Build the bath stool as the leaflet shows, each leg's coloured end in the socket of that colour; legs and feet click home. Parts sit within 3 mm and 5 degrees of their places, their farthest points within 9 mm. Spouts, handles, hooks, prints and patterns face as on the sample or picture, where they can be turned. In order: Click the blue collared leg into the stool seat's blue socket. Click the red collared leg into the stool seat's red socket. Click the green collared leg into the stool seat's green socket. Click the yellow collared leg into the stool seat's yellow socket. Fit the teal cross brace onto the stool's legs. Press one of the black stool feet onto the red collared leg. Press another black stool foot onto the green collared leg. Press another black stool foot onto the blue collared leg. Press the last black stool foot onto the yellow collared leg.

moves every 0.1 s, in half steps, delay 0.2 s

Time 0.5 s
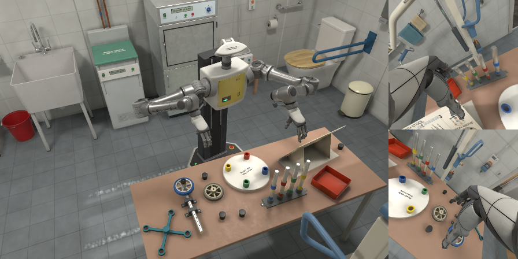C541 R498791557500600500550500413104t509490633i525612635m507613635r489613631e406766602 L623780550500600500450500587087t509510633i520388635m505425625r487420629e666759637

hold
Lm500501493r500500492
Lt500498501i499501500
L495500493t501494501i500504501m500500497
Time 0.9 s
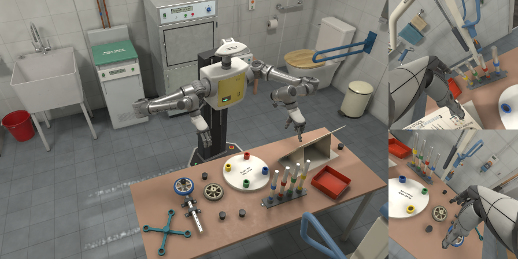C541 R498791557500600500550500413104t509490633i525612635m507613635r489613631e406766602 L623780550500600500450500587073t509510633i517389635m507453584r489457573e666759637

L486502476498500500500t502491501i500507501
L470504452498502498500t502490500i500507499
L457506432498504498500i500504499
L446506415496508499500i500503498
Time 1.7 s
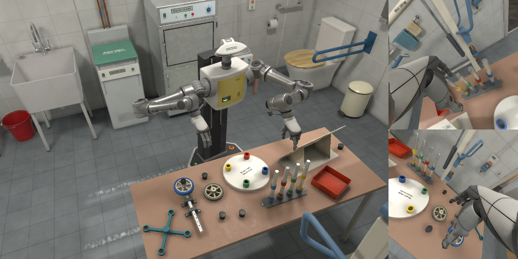C541 R498791557500600500550500413104t509490633i525612635m507613635r489613631e406766602 L610782529501600499455501590052t511497634i517404635m507453580r489457572e647758621

L440512404494510499500t502489500i500511500e391492452
L449526419494510499500t502489500i500504500
L462540441494510499500i499504500
L481544467t500493499i501511498m500500499r500499498
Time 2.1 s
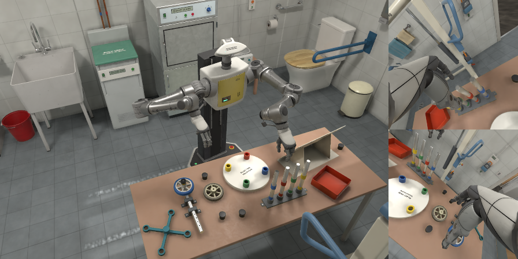C541 R498791557500600500550500413104t509490633i525612635m507613635r489613631e406766602 L598785508501600498462503593033t513484634i517417636m507453580r489457572e626756611

L494536487t500504500i500502500m500501500r500499500
L498524498t500502500i500499500m500500501
L500514502t500497500i500502500m500500501
L501508504t500498500i499499500r500501500
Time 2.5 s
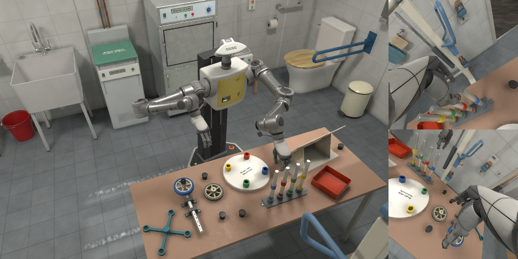C541 R498791557500600500550500413104t509490633i525612635m507613635r489613631e406766601 L594793501502600496466504594025t514480634i517423635m507453580r489456571e621760609

L501502504
R500498502
Li500499500
hold
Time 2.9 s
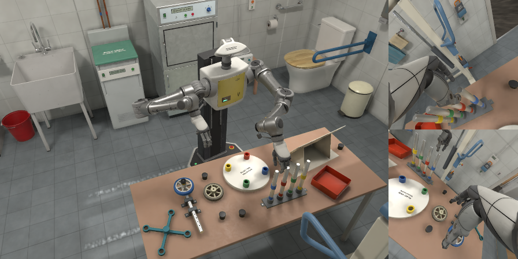C541 R498791557500600500550500413104t509490633i525612635m507613635r489613631e406766602 L594795501502600495466505594025t514478634i516421635m507453581r489457571e621761609

hold
hold
L501496506
L501494508
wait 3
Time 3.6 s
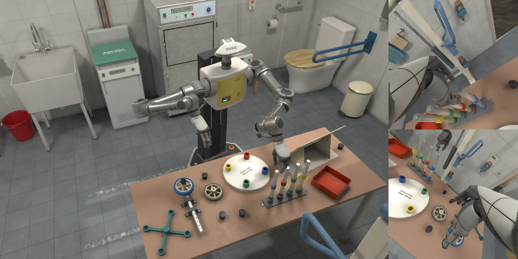C541 R498791557500600500550500413104t509490633i525612635m507613635r489613631e406766602 L594795502502600495466505594025t514479634i516420635m507453581r489457571e621761610

L501508504t500498500i500503500
L501520504t501496500i500505500
L501534504
L500540502t501496500i500505500
L500540502i500505500
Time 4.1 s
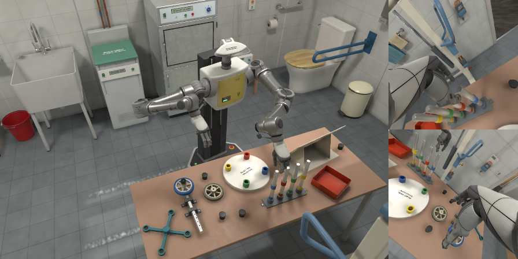C541 R498791557500600500550500413104t509490633i525612635m507613635r489613631e406766602 L594797502502600495466505594021t514476634i516424635m507453581r489457571e622763610

L501532504t501497500i500505500
L501520506t501497500i500505500
L501510504i500505500
Lt500497501i500505500
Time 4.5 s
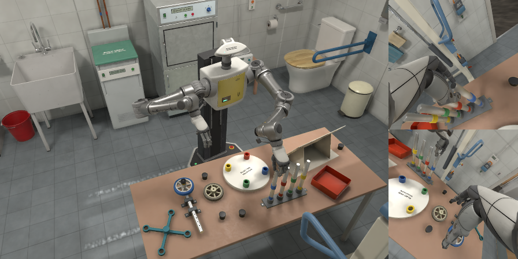C541 R498791557500600500550500413104t509490633i525612635m507613635r489613631e406766602 L594805502502600495466505594015t515472634i517429635m507453581r489457571e622768610

Lt500497501i500505500
L501498504t501496500i501506500
Lt500492498i501508498m500500499r500500499
Lt501485495i502515494m500500496r500500497
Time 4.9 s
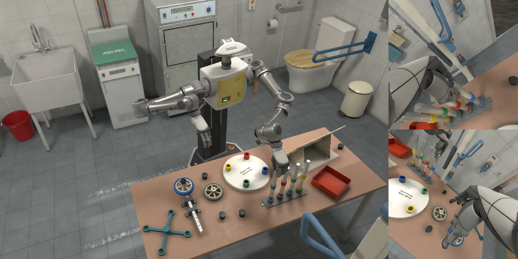C541 R498791557500600500550500413104t509490633i525612635m507613635r489613631e406766602 L594806502502600495466505594010t515470635i517434636m507453581r489457571e622768610

Lt502478493i504521491
Lt502478493m500500496r500500497
Lt502476492i503521491m500500497r500500497
Lt502476492i502522491m500500497r500500497
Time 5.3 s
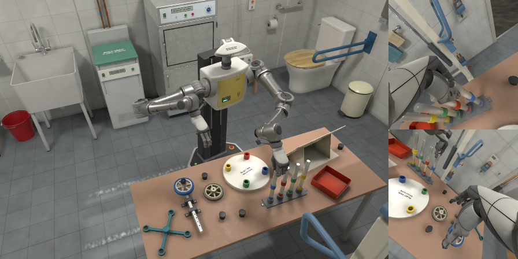C541 R498791557500600500550500413104t509490633i525612635m507613635r489613631e406766602 L594806502502600495466505594008t515469634i518436635m507453577r489457569e622768610

Lt502476492m500500497r500499497
L501494504t502475492i504523491m500500497r500499497
L501480504t502475492m500500497r500499497
L501462504t502475492m500500497r500499497e491474495
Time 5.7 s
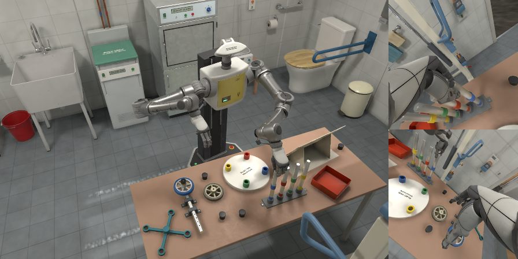C541 R498791557500600500550500413104t509490633i525612635m507613635r489613631e406766602 L594806502502600495466505594008t515469634i517436635m507453573r489456565e622768610

L501436506t502475491m500500497e493460495
L501418508t502475491m500499497r500499498e489454498
L501422516500502500500t502475491r500498499e500460502
L500440526t502476492e515470508
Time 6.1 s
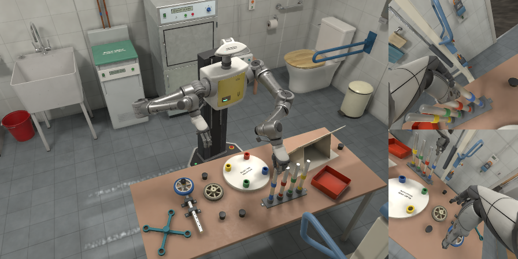C541 R498791557500600500550500413104t509490633i525612635m507613635r489613631e406766602 L594798502502600495466505594008t515468634i517436635m507453569r489455561e622762610

L502466540500504500500t502476492
L503486554500506500500t502476492i504524490
L503496568500506500500t502476492
L503500581500508500500t502476492
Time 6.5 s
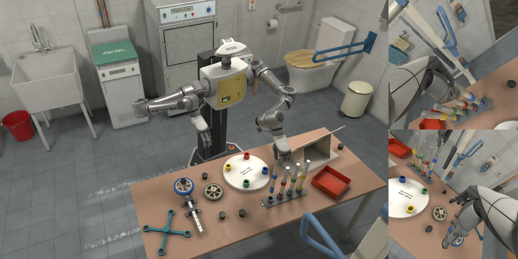C541 R498791557500600500550500413104t509490633i525612635m507613635r489613631e406766602 L594787507502600495468506594008t515468634i517436636m507452568r489453560e630758612

L503498595500510500500t502476492
L503500607502510500500t502476492e575514541
L503500609502510502500t502476492e572510543
L502502605504510501500t502476492
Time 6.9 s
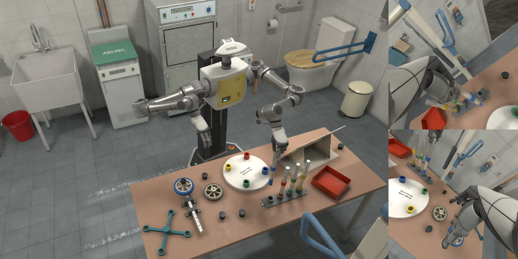C541 R498791557500600500550500413104t509490633i525612635m507613635r489613631e406766602 L594787524502600493473507596008t515468634i517436636m507452568r489453560e645762620

L503504593504510501500t502476492
L501508581504508499500t502476492
L500514565502506500500t502476492
L500516551502504500500t502476492
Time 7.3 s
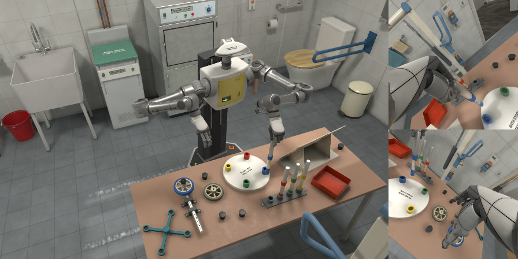C541 R498791557500600500550500413104t509490633i525612635m507613635r489613631e406767602 L595788544501600493480507598008t515468634i517436636m507452568r489453560e657764628

L501514534502504502500t502476492
L501510522t502476492
L500504512t502476492
Lt502476492
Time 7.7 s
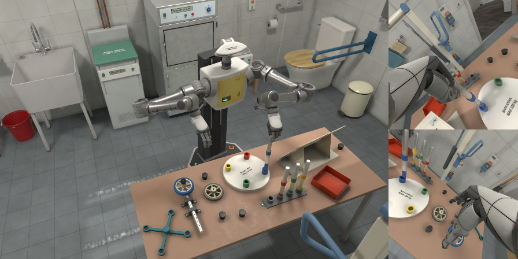C541 R498791557500600500550500413104t509490633i525612635m507613635r489613631e406766602 L595791553501600494483506598008t515468634i517436636m507452568r489453560e661767631

L501498504t502476492
Lt502476492
L503498504t502476492
L505502505t502476492
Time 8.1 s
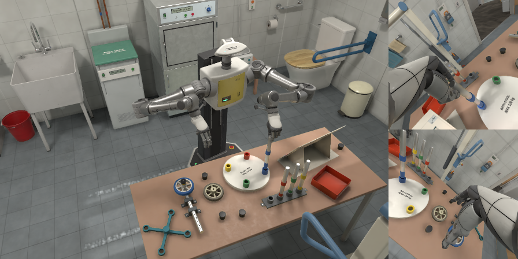C541 R498791557500600500550500413104t509490633i525612635m507613635r489613631e406766602 L595791553501600495483505598008t515468634i517436636m507452568r489453560e661767632

L505506505t502476492
L505514505t502476492
L503520504t502476492
L501514504t502476492
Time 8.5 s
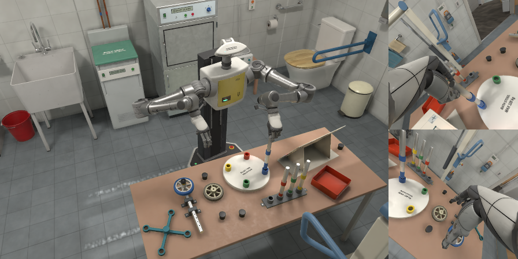C541 R498791557500600500550500413104t509490633i525612635m507613635r489613631e406766602 L595792554501600495483506598008t515468634i517436636m507452568r489453560e661769632

Lt502476492
Lt502476492
Lt502476492
L500500502t503471489i505528487
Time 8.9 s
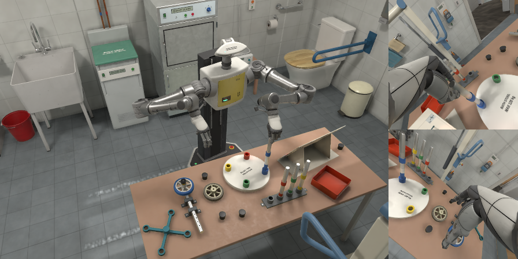C541 R498791557500600500550500413104t509490633i525612635m507613635r489613631e406766602 L595795554501600495483505598008t515468634i517436636m507452568r489453560e661770632

L500510502t504462483i507536480
L502522502t504461482i507538479
L502532502t505460482i508538479
L502534502t505460482
L500532502t505460482
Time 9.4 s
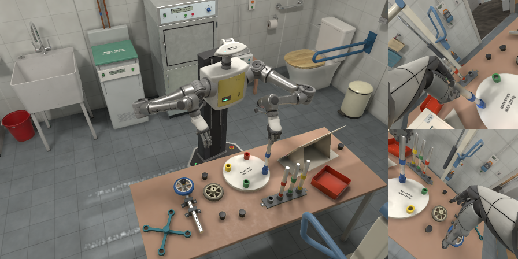C541 R498791557500600500550500413104t509490633i525612635m507613635r489613631e406766602 L596799554501600495483505598007t516468634i517436635m507452568r489453560e662773633

L501530504t505460482e500512502
L501528504t505460482e500510502
L501534504t504461482i508539479e501520504
L500532502t504461482
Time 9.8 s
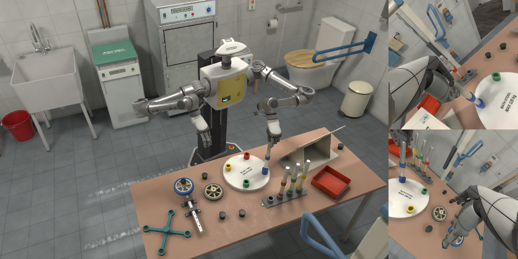C541 R498791557500600500550500413104t509490633i525612635m507613635r489613631e406766602 L596803554501600494483506598007t516467634i517436635m507452568r489453560e662775634

L498512502t503471486i506527484
L499488504t503471485i506527483
L499476506t499505503i499493503m500501512r500503511
L501480504t499502503i499495503
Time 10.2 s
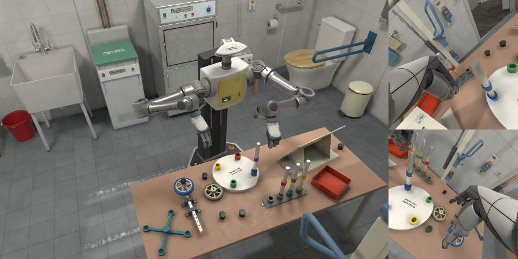C541 R498791557500600500550500413104t509490633i525612635m507613635r489613631e406766602 L596807554501600495483505598000t518457631i519447632m507452568r489453560e662777634

Lt500500503i499496503
L502498502t501497501i500501501
L498498502t499503500i499495500
L494496503t499507500i499492500
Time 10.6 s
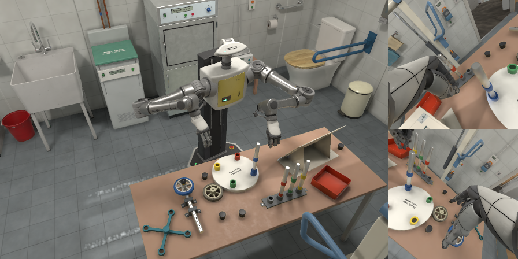C541 R498791557500600500550500413104t509490633i525612635m507613635r489613631e406766602 L596805554501600495483505598000t517458635i518442636m507453580r489456571e662776634

L490496502t498511500i498488500
L484494501t498511500i499488500
L476494500t498511500i499488500
L469492499t499508499
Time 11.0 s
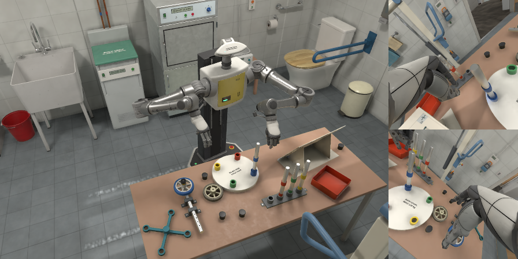C541 R498791557500600500550500413104t509490633i525612635m507613635r489613631e406766602 L594805553501600495483505598010t515468635i516431635m507453580r489456571e660776632

L465492499i500495500
L461490498
L461490498t500501500
L461490498
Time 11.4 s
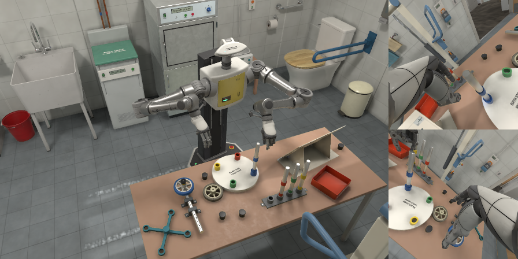C541 R498791557500600500550500413104t509490633i525612635m507613635r489613631e406766602 L587803553501600495483505598022t514476634i516423635m507453580r489456571e656775628

L463492498
L469494499
L476496500
L486498500
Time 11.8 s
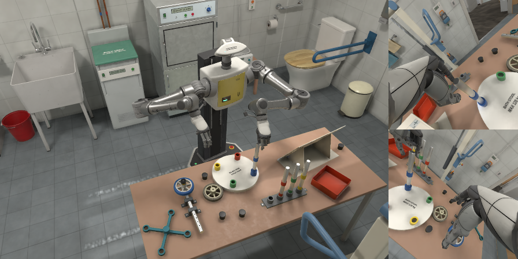C541 R498791557500600500550500413104t509490633i525612635m507613635r489613631e406766602 L579802551501600495483505598022t514476634i516422635m507453580r489456571e650774624

L492498501
L496498503500500500500
hold
L501498504
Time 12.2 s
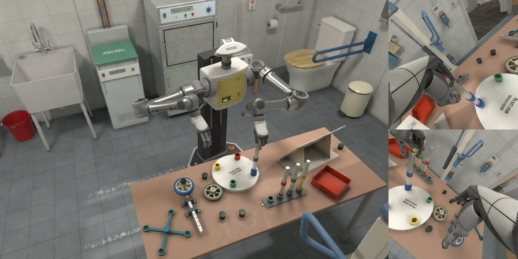C541 R498791557500600500550500413104t509490633i525612635m507613635r489613631e406766602 L577802551501600495483505598023t514476634i516422635m507453580r489456571e648774622

hold
Lt500498500i500503500
Lt501495500i500505500
L501500504i500505500
Lt501496500i500505500
Lt501497500i500505500
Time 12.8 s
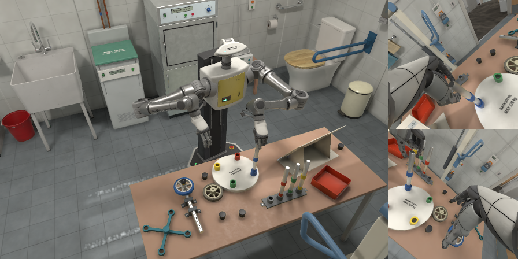C541 R498791557500600500550500413104t509490633i525612635m507613635r489613631e406766602 L577802551501600495483505598018t515473634i516426636m507453580r489456571e648774622

Lt500497500i500505500
Lt500497500i500506500
Lt501497501i500501500
Lt501497500
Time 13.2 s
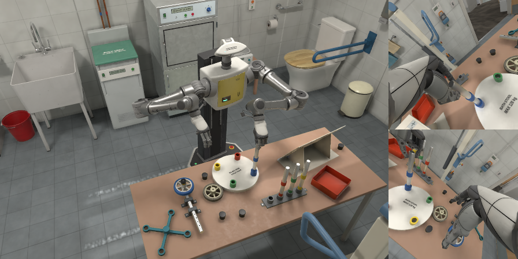C541 R498791557500600500550500413104t509490633i525612635m507613635r489613631e406766602 L577802551501600495483505598011t515469634i516430636m507453580r489456571e648774622

Lt500496499i501507498
Lt501491497i502515496m500500497r500500497
L500498502t501485495i503520493
Lt501484495i503518494m500500496r500500497
Lt501483495m500500497r500500497
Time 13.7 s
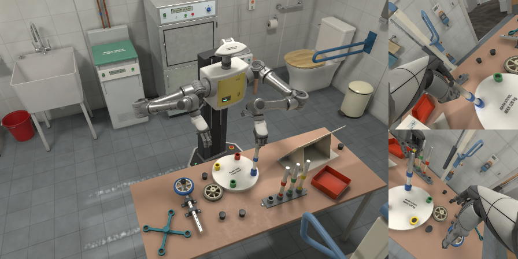C541 R498791557500600500550500413104t509490633i525612635m507613635r489613631e406766602 L577802551501600495483505598009t515468634i517433635m507453578r489456570e648774622

Lt501483495m500500497r500500497
Lt502483495m500500497r500500497
Lt502483495m500500497r500499497
Lt502483495m500500497r500499497
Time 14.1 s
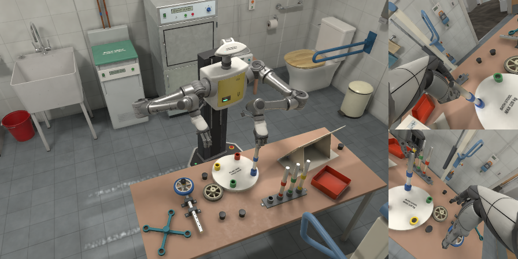C541 R498791557500600500550500413104t509490633i525612635m507613635r489613631e406766602 L577802551501600495483505598008t516468634i517434635m507452574r489456566e648774622

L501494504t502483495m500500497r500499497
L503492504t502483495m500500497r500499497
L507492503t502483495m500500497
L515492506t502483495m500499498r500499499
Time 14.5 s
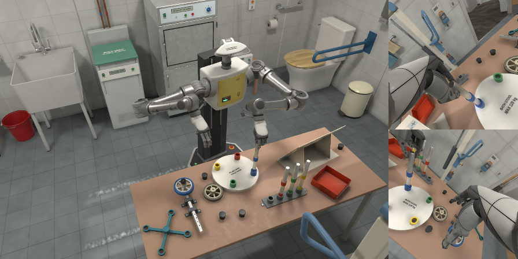C541 R498791557500600500550500413104t509490633i525612635m507613635r489613631e406766602 L577802551501600495483505598008t516468634i517434635m507452570r489455562e648774622

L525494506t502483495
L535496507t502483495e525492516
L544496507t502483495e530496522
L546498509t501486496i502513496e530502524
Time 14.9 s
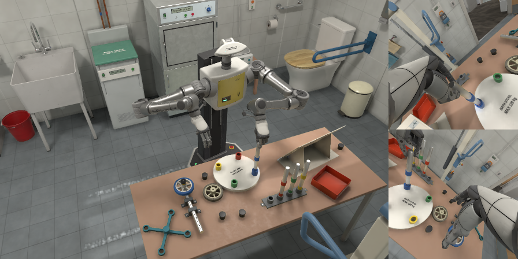C541 R498791557500600500550500413104t509490633i525612635m507613635r489613631e406766602 L580802552501600495483505598008t516468634i517434635m507451568r489454560e652773625

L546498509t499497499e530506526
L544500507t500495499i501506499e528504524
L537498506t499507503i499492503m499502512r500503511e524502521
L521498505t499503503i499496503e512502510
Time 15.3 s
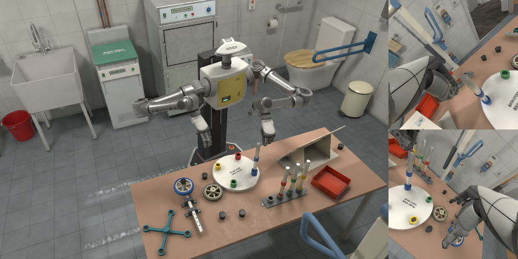C541 R498791557500600500550500413104t509490633i525612635m507613635r489613631e406766602 L589801553501600495483505598000t517458632i519445632m507451568r489454560e658774630

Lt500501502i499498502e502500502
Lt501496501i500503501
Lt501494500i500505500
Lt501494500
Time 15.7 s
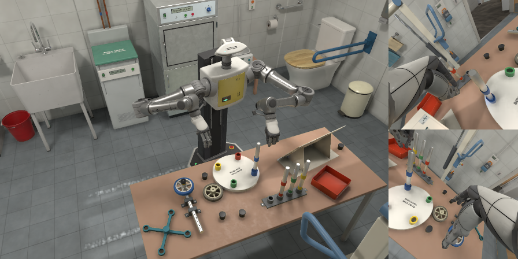C541 R498791557500600500550500413104t509490633i525612635m507613635r489613631e406766602 L593802553501600495483505598000t517461635i518441636m506453580r489457571e660774631

L501490504t500502500i500496500
L501474504t499506499i499492499
L500452502500502500500t499510499i499489499
L502428498500504500500t498511500i499488500
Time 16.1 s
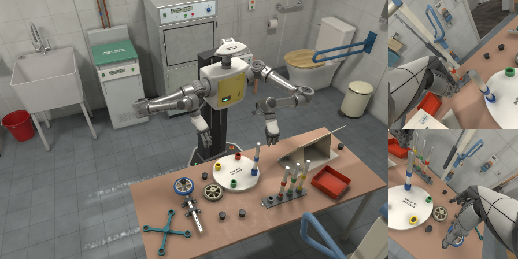C541 R498791557500600500550500413104t509490633i525612635m507613635r489613631e406766602 L593800553501600495483505598000t517458635i518442636m506453580r489457571e660772631

L509422480500508500500t498511500i499488500
L522438448500514500500t498511500i499489500
L532464418500518500500t499509500i500491500
L537486403498520500500
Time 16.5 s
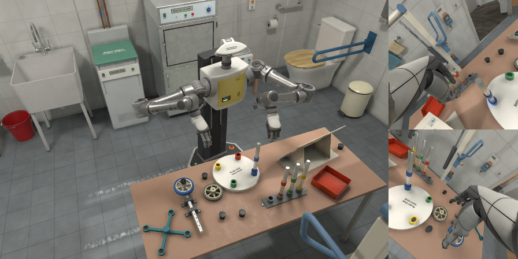C541 R498791557500600500550500413104t509490633i525612635m507613635r489613631e406766602 L594787550501600495487505599015t515471634i517427635m506453580r489457571e658764630

L539494399498520500500i500498500
L541500398498520500500e463488473
L539502399496520501500
L539508401496520501500
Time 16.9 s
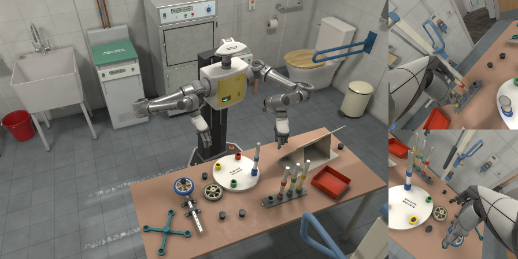C541 R498791557500600500550500413104t509490633i525612635m507613635r489613631e406766602 L601784530500600496501504600025t514478634i517420635m506453580r489457571e653761625

L533518414496518501500
L525534439496514499500
L515540467496510499500
L506534489
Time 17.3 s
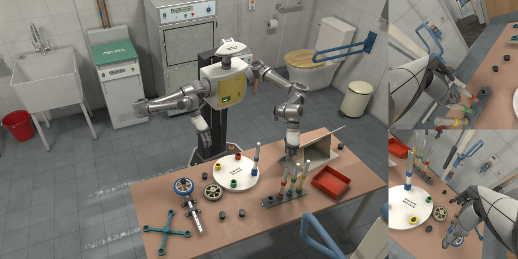C541 R498791557500600500550500413104t509490633i525612635m507613635r489613631e406766602 L608787511498600496514504599025t514478634i517420635m506453580r489457571e642761618

L504524497
L500516502
L500510502
hold
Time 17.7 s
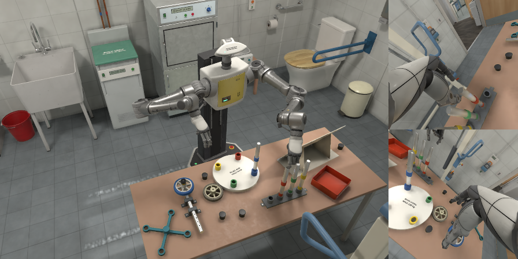C541 R498791557500600500550500413104t509490633i525612635m507613635r489613631e406766602 L610794508499600495518505598025t514478634i517420635m506453580r489457571e641764618

hold
hold
L499508504t501495500i500502500
L499518504t501494500i500504500
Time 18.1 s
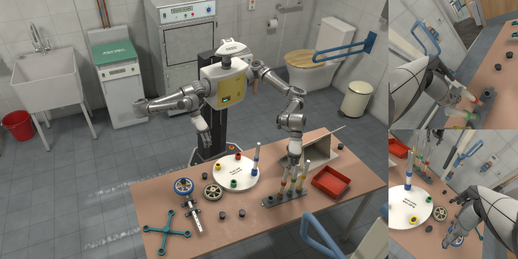C541 R498791557500600500550500413104t509490633i525612635m507613635r489613631e406766602 L609795507499600494517506598025t514478634i517420635m506453580r489457571e642765618

L499534504t501494500
L501540504t501495500i500504500
L499540504t501495500i500504500
L499530504500500500500t501496500i500504500
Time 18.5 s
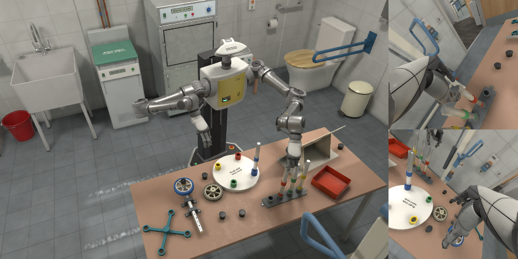C541 R498791557500600500550500413104t509490633i525612635m507613635r489613631e406766602 L609801508499600495517506598016t515471634i517424635m506453580r489457571e642769618

L501520504t500496500i499504500
L503508504t500496500i499504500
L501504504t501496500i500504500
L501500504t500498500i500503500
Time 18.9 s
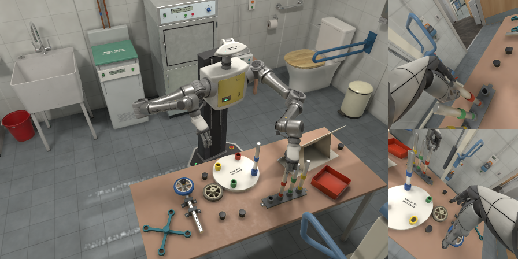C541 R498791557500600500550500413104t509490633i525612635m507613635r489613631e406766602 L609806508499600495517505598009t516467634i516428636m506453580r489457571e642772618

Lt500492498i501509498m500500499r500500499
Lt502483494i503517494m500500497r500500497
Lt503476491i504523491m500500496
Lt502477491r500500497
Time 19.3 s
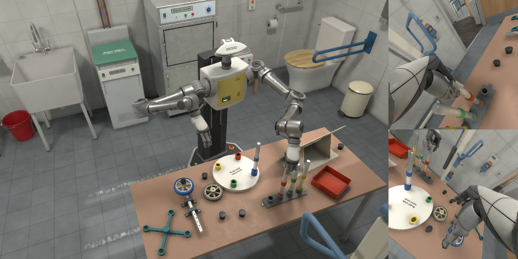C541 R498791557500600500550500413104t509490633i525612635m507613635r489613631e406766602 L609806508499600495517505598007t516465634i517430635m507453578r489457570e642772618

Lt502476491i503523492m500500497r500500497
Lt502477491m500500497r500500497
Lt501484495i501516495m500500497r500499497
Lt501490497i501510497m500500497r500499497
L501494504t501490497m500500497r500499497
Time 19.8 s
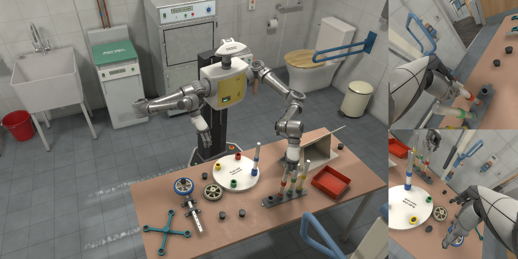C541 R498791557500600500550500413104t509490633i525612635m507613635r489613631e406766602 L609806508499600495517505598006t516464634i517431635m507453574r489457566e642772618

L501480504t501490497m500500497r500499497
L501462504t501490497i501511497m500499497
L501436504e493456493
L501416504t501488497i501512497r500498499
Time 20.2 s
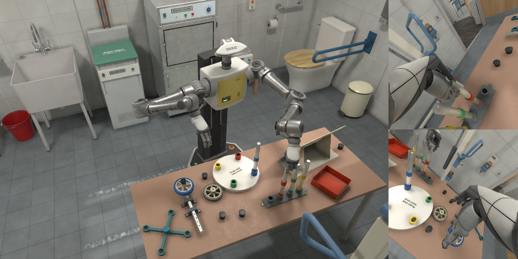C541 R498791557500600500550500413104t509490633i525612635m507613635r489613631e406766602 L609804508499600495517505598007t516465634i517430635m507453570r489455562e642770618

L499420508500502500500t502486496i502514496m500499499
L496440515500504500500t502483495i503516495r500499499
L496468525500508500500t502481494i503519494
L493486535500512500500t502479493i503521493
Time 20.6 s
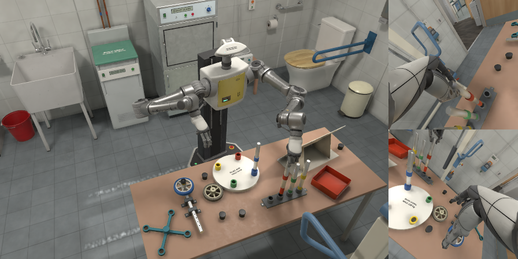C541 R498791557500600500550500413104t509490633i525612635m507613635r489613631e406766602 L609790508499600495518505598007t516465634i517430635m507452568r489453560e642761618

L489496548500516500500t502477491i503523491
L483498561500520500500t503477491
L480498576502526502500t502477491i504523492
L477498587502532502500t502477491
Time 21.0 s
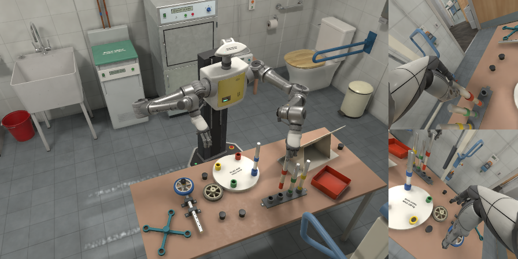C541 R498791557500600500550500413104t509490633i525612635m507613635r489613631e406766602 L607787516499600494527506596007t516464634i516431635m507451568r489453560e649762622

L473498597502536502500t502477491e551512542
L468498606502538500500t502477492
L463498609502540500500t502478492
L458500608502542502500t502477492
